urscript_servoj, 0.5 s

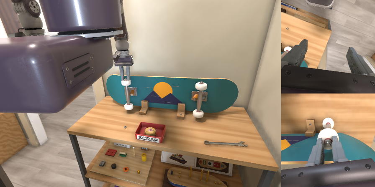R joints -8 69 15 55 0 42 8, 569 -118 226, -1 0 -100, 1 100 0, 22. L joints -8 13 33 121 0 13 9, 328 150 351, 0 0 -100, 0 100 0, 94. Torso joints 928. Base. Camera -231 -328 495, 90 15 -41, 13 -99 -6
servoj([-0.1382, 1.2013, 0.2659, 0.9523, -0.0012, 0.7336, 0.1449]) # right
rq_move(195) # right
servoj([-0.1465, 0.2346, 0.5684, 2.1164, -0.0037, 0.2222, 0.1500]) # left
rq_move(0) # left
set_torso([0.928])
set_base([0.000, 0.000, 0.0000])

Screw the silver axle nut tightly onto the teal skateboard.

servoj([-0.1380, 1.1543, 0.2794, 0.9904, -0.0014, 0.7294, 0.1361]) # right
set_base([0.000, 0.000, -0.0001])
